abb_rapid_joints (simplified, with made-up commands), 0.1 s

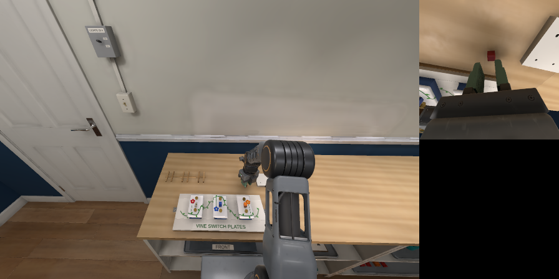R joints 5 37 103 0 39 -29, 517 -40 54, 0 0 -100, 41 -91 0, 24. Torso joints 488. Base. Camera 28 167 730, 80 0 -60, 1 -100 0
MoveAbsJ [5.1,37.2,103.4,0.2,39.4,-29.5], v10, fine, tool0;
g_MoveTo 24.1;
Set_torso [488.4];
Set_base [0.0,0.0,0.0];

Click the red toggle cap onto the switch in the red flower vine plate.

MoveAbsJ [5.1,39.2,101.0,-0.3,39.9,-30.8], v100, fine, tool0;
